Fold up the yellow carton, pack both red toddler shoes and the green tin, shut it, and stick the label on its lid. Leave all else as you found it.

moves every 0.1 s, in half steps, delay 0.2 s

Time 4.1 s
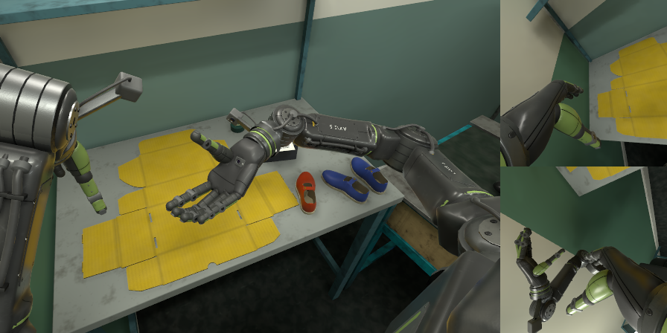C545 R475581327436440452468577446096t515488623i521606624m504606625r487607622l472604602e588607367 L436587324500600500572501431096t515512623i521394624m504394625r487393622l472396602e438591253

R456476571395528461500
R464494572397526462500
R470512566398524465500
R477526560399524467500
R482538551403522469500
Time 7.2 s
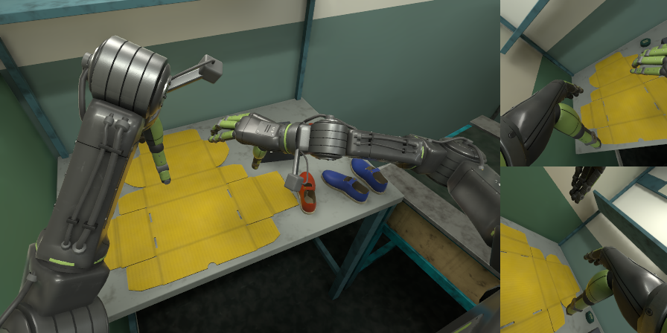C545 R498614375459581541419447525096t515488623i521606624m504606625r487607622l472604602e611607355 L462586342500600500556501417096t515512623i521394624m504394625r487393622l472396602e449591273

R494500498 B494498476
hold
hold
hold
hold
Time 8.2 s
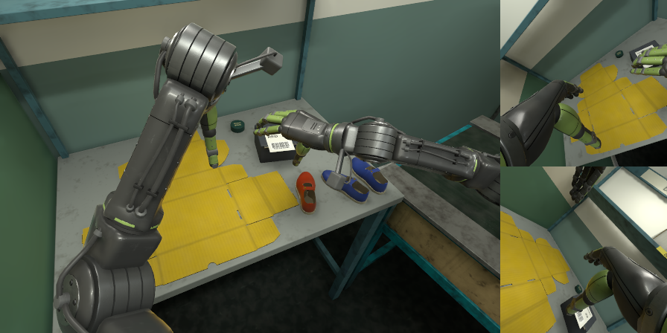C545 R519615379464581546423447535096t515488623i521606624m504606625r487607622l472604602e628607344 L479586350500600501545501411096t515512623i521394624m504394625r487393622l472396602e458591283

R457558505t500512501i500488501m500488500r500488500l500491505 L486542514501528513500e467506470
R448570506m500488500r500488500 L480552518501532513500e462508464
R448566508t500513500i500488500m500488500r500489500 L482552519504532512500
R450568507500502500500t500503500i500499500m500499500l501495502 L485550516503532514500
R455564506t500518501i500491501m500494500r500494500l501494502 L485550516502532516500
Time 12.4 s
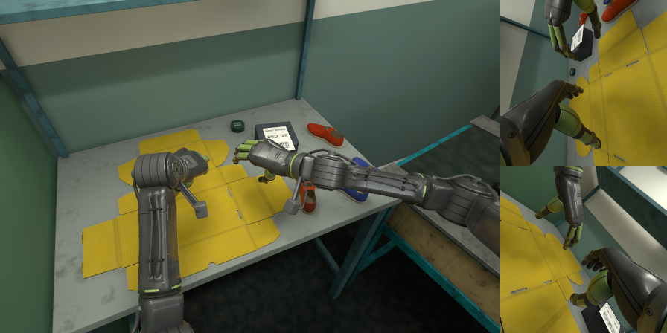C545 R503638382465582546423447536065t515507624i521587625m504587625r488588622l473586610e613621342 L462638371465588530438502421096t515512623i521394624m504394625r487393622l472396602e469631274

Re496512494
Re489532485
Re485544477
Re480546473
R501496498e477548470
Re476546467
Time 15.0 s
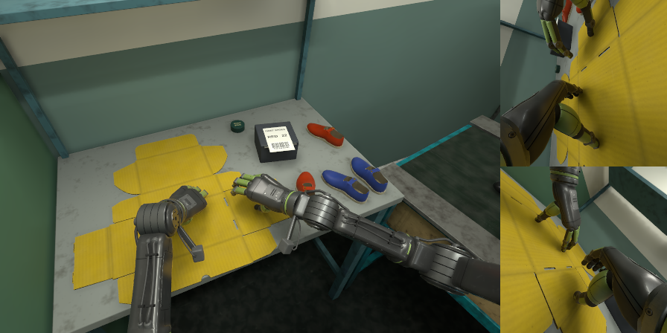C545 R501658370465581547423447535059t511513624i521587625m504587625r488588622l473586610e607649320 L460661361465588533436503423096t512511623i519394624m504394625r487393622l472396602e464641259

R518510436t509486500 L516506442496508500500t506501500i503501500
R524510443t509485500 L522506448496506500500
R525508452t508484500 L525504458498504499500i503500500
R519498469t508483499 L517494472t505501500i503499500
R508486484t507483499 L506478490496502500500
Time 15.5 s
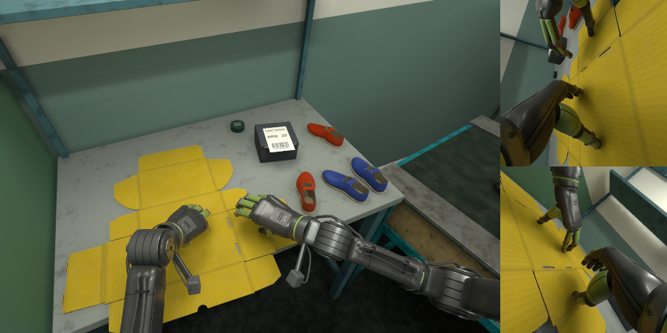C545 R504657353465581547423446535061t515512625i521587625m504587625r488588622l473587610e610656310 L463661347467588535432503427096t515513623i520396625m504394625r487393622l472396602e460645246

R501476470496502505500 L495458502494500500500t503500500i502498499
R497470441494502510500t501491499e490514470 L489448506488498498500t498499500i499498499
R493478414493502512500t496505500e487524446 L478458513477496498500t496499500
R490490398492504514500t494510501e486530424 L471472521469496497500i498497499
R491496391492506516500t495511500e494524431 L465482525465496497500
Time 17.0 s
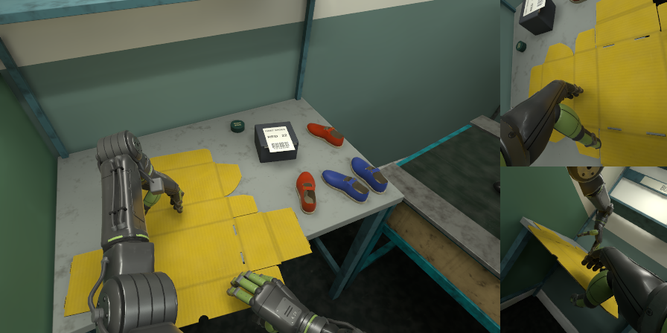C545 R500665306449577539439436546066t515506624i521587625m504587625r488588622l473587610e612666272 L445651355473592472436462433096t515512623i521394624m504394625r487393622l472396602e463606284

R500498500
Re497500507
hold
R501498503500502500500 L503500499
R496498511 L506512496500502500500
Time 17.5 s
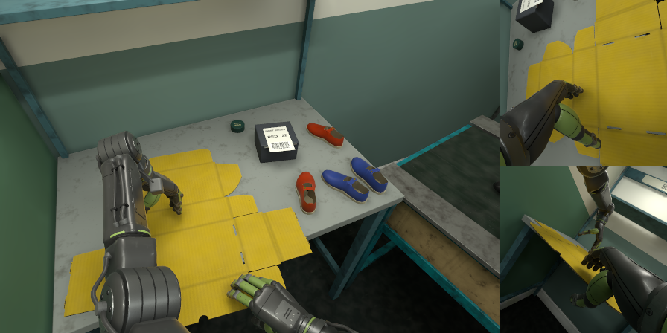C545 R500666306449577539439436546066t515506624i521587625m504587625r488588622l473587610e613665272 L445651355473592471436461433096t515512623i521394624m504394625r487393622l472396602e464604285

R488498519500504500500 L508524495500506500500
R484498524 L505526498
R487492523500504500500 L503520499
R492464514499502497500 L501516496
R495438507496500494500e468498528 Lm499496500
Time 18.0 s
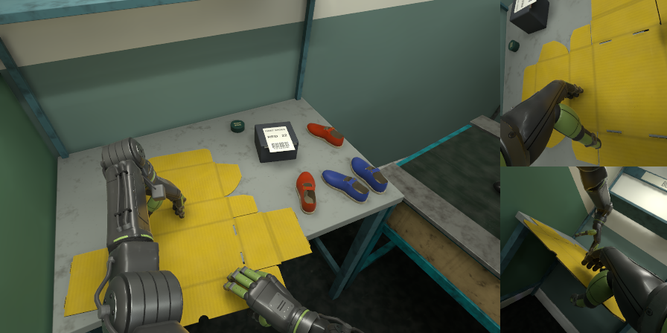C545 R497666311450577540440436548066t515506624i521587625m504587625r488588622l473587610e609666273 L446655355473592473434462435096t515512623i521394624m504396625r487393622l472396602e465606285

R495422507494500493500e455496534 Lm500494500
R496416511494500493500e442494533
R493410519493500491500e429488545 Lm499492500
R490406526491498490500e419472582
R488410536491498490500e421454615 Lm499491500
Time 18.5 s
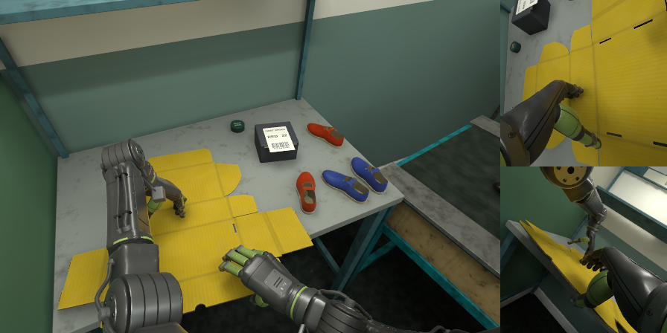C545 R496648314455581537437441551067t515505624i521587625m504587625r488588622l473587610e599665280 L446655355473593474434463434096t515512623i521394624m505398625r487393622l472396602e464607285

R485414544494498489500t500502501e429436629 Lm499490500
R484420552494500489500e440420627
R482428557491500490500e457410616 Lm499489500
R481438561493500491500t500503500e473412599 Lm498488500
R485454550496500494500e491424580 Lm498487499
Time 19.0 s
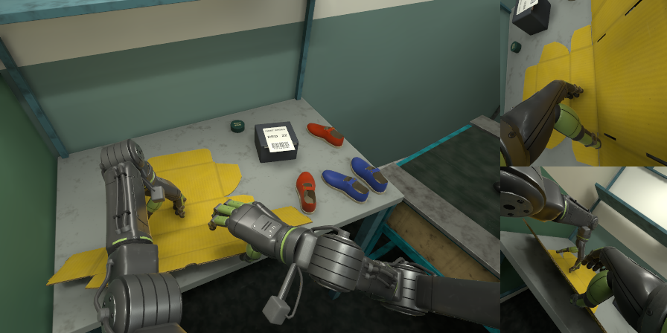C545 R492626326463588531432452555067t515505625i521587625m504587625r488588622l473587610e579651310 L446655355474593474434463434096t515512623i521394624m505397625r487393622l472396602e464607284

R503504499500500500500e519476535
R517550451506500507500t500503500e539532489 Lm498486498
R522572431508500512500e547558462 Lm497485498
R523576434508500512500e553560456 L500508494
R519584445508500512500t500502500e560554455 L500480496m497484497
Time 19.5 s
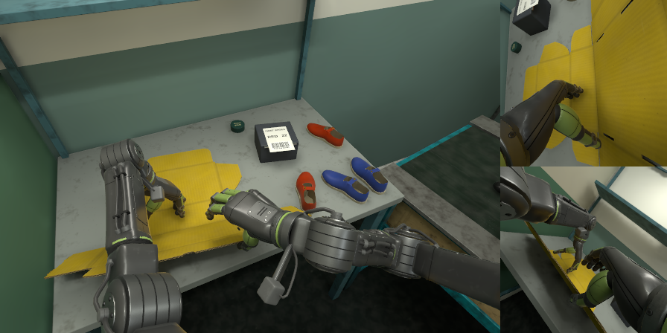C545 R492626326463588531432452555066t515506625i521587625m504587625r488588622l473587610e580640324 L446655355474593475434463434096t515512623i521394624m505397626r487393622l472396602e464607284

R515588455506500511500e564546456 L501454496499500504500
R514586463507500509500e561538459 L508452495510506502500m500499499
R512578468507500509500t500499500 L512470485517512500500m502509501
R509572478506500507500e548526459 L511488483519512501500m502511502
R504566489504500506500e540518468 L510498485517512500500
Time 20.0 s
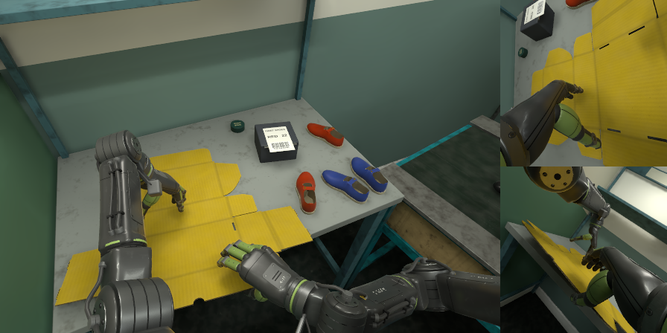C545 R496649314454581537437441551064t515508625i521587625m504587625r488588622l473588610e596654312 L447648355472594479432465435096t515513623i521394624m502384624r487393622l472396602e462608282

R504564495504500506500t500499500e532512478 L509502487518512498500
R506558496504500506500e526508482 L509502487520512499500
R504532495 L513502484524516499500m500501500
L515504482529520498500
L514506480530520499500
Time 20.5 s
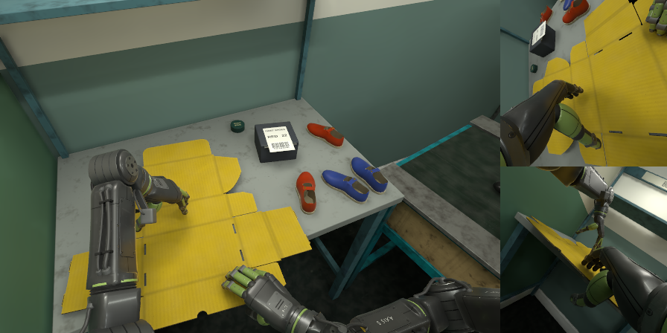C545 R497666311450577541440436548065t515507625i521587625m504587625r488588622l473588610e606659304 L449648351471596500424477438096t515513623i521394624m504393625r487393622l472396602e456620272

L514506480530518499500
R502498501 L513506484527516497500
L511506487520514497500
L511506489518512498500
L511506489519512501500
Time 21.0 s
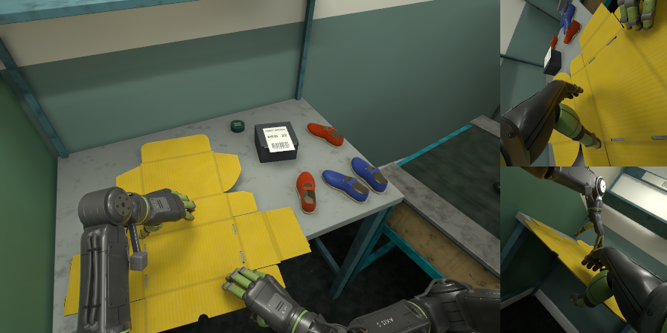C545 R497666311450576541441436548065t515507625i521587625m504587625r488588622l473588610e607659304 L453650348476592531414494449096t515512623i521394624m504394625r487393622l472396602e454632258

L511514489517512500500
L508524490515510499500
L505538493509506499500
L503546497504502500500
L504538500
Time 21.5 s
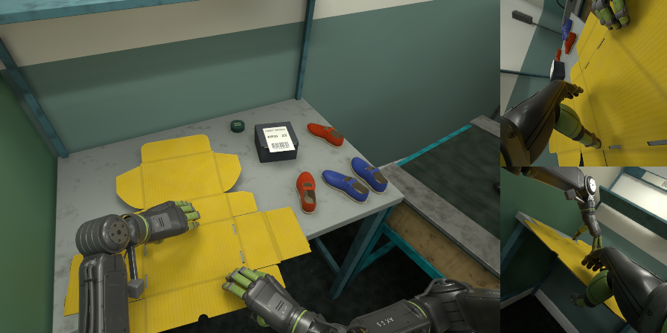C545 R497666311450577541441436548065t515507625i521587625m504587625r488588622l473588610e607659304 L455655346480586547410502457096t515512623i521394624m504394625r487393622l472396602e455639249

L503524499
L503518499
L501520498
L500520500t502499501
hold
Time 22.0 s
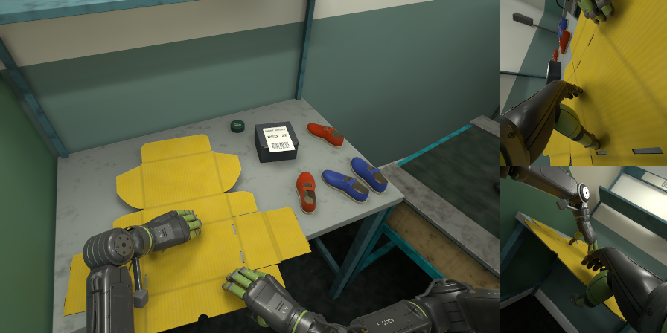C545 R497666310450576541441435548065t515507625i521587625m504587625r488588622l473588610e607659304 L455661346480585549409503458096t513513622i520394624m504394625r487393622l472396602e457642246

Lt504498501i503501500
Lt505498501
Lt506498501i504501501
hold
R499500504 Lt507498501i504503501
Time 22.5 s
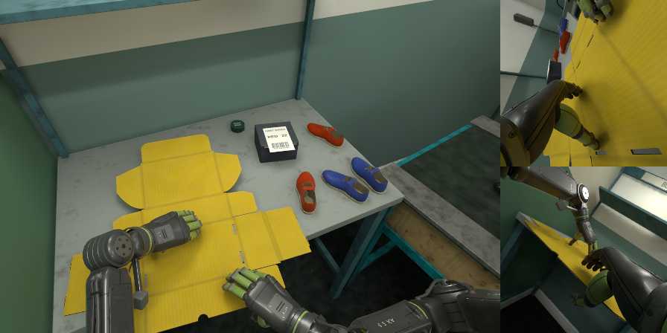C545 R497666310450576541441435548065t515507625i521587625m504587625r488588622l473588610e607659304 L455661346481585549409504458096t512513622i519393623m504394625r487393622l472396602e457642246

R498500506 Lt507497501i504502501
L500520500
Lt507497501i504503501
R501500503 Lt508496502
Li504503501
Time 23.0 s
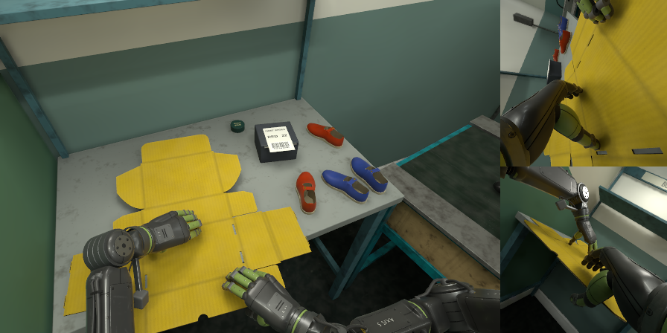C545 R497666311450576541441435548065t515507625i521587625m504587625r488588622l473588610e607659304 L455661346480585549409503458096t513514622i520393624m504394625r487393622l472396602e457642246

hold
R497498501 Lt508496501i504504501
R487490506499502497500
R475478514497504497500 Lt509495501i504505501
R478460517493504491500 L501522498i504509503
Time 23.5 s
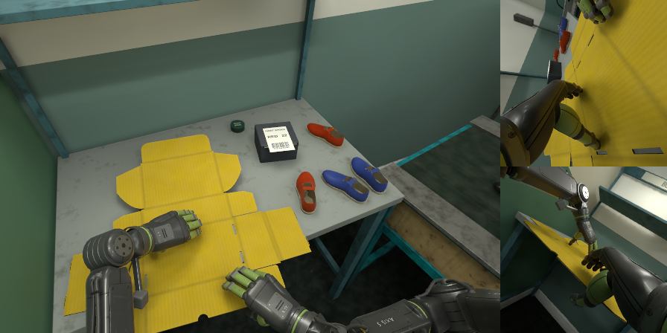C545 R497666311450577541441436548066t515507625i521587625m504587625r488588622l473588610e607659304 L455661346480585549409504458096t514513622i521393623m504394625r487393622l472396602e457642246

R486444518488500487500 Lt509494502i504511504
R489436522487500484500e450478534 Lt509493502i503513504
R488440530488500482500t499504500
R484448541488500482500t499506500 Lt511491502i504513503
R480456552487498484500t498508500 Lt512492502
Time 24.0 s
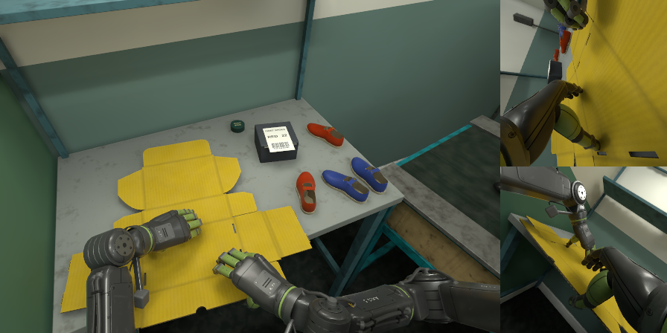C545 R493654315460585534435447555071t516501624i521587625m504587625r488588622l473588610e596656308 L455660346480584550410503458096t513515622i520395624m504394625r487393622l472396602e457642246

R478468562490500487500t498509501 Lt513493502i505514504
R477480566494500493500t498509501 Lt513495501
R479494565t500509501 Lt513496501i506514504
R482504564t500511501e503482525 Li506513503
R486516559t500512500e508486523 Lt513496501
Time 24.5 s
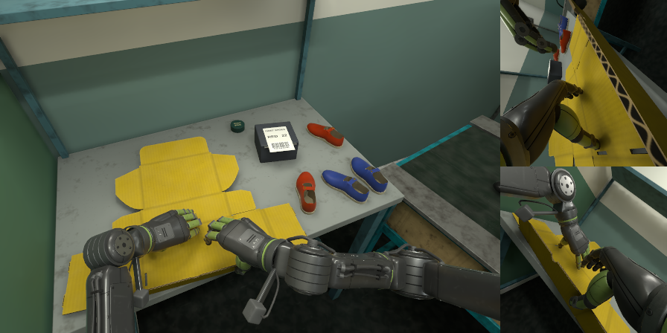C545 R488646329469592526430460559071t515501624i521587625m504587625r488588622l473588610e585648317 L455661346480584550410503458096t514513622i520396625m504394625r487393622l472396602e457642246

R486522553t499513500 Lt510495501
R491518535t499513500 Lt509495501
Rt499512500 Lt508495501i506511503
Li506512503
Lt507495501
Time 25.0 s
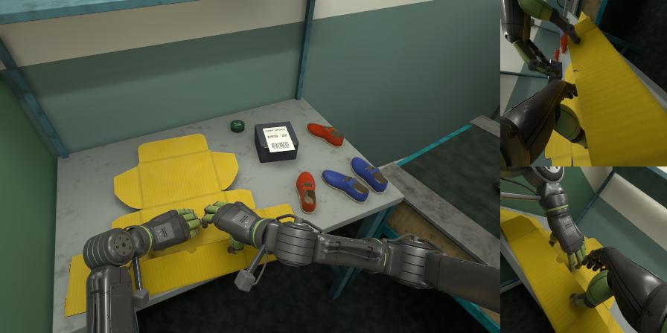C545 R485649340469592525430460559065t516507624i521587625m504587625r488588622l473588610e586645321 L455661346480584550409504458096t515513622i520397625m504394625r487393622l472396602e457642246

Rt498507500 Lt505496500
R501502503t498506500 Lt504496500i506511502
R507488481t498505500 Lt502496500
R515470455t498503500 Lt504496501
R519466439t498501500
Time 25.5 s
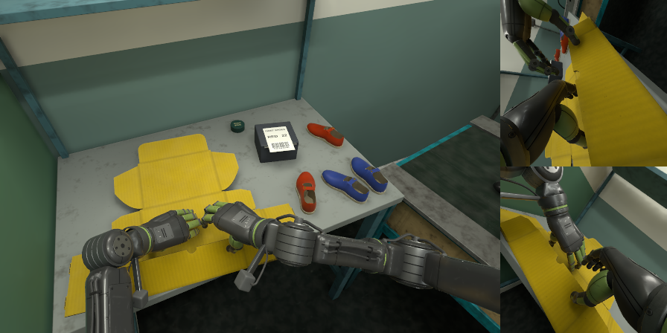C545 R485649339469592526430460559061t516511625i521587625m504587625r488588622l473588610e586645321 L455661346481584550410505458096t514512622i521398625m504394625r487393622l472396602e457642246

R525468441501496498500t498500500 Lt501496502i505512503
R532460472498486495500t499499500 Lt505496501
R542450508495476492500t499497500 L501522496t504496501
R544462543494476489500t500496500 L501502498i506510502
R539480565495482492500t501496500e550464549 L502478494t505497501
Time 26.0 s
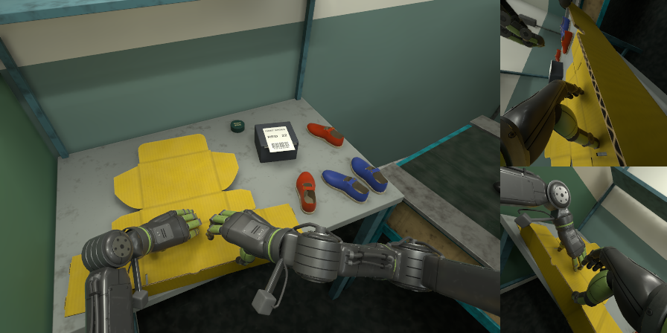C545 R492639328469592523425462554061t514511625i521587625m504587625r488588622l473588609e585646320 L455661346482584550410506458096t513511622i521399626m504394625r487393622l472396602e457642246

R535492580494486493500e556468543 L509472471490506503500t502498501
R537498587496488494500t501498500 L518474447489510500500t499503501i500499500
R536502589498490495500 L528484427488514498500t496503500i496490498
R536504591498492495500 L530492422488516498500t498503500i495488497
R535506593498492493500 L526506433488514498500i496490497e499508463
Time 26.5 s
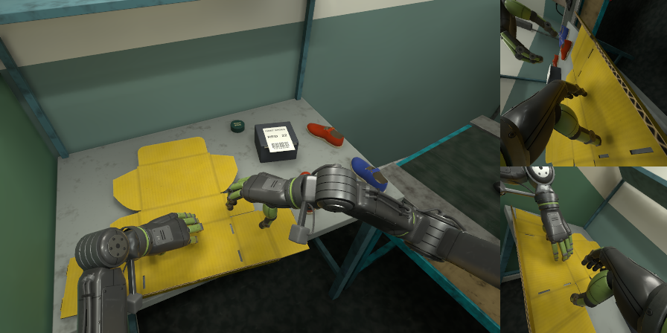C545 R502635347474596513415471543065t515507625i521587625m504587625r488588622l473588609e598637332 L458657338484588545407503462095t517510623i526406627m504394625r487393622l472396602e455641244

R533506588498490495500 L519518451491510496500
R523502558497494497500 L513524473494506498500
R510500519 L504522491
L501518498
L501516498
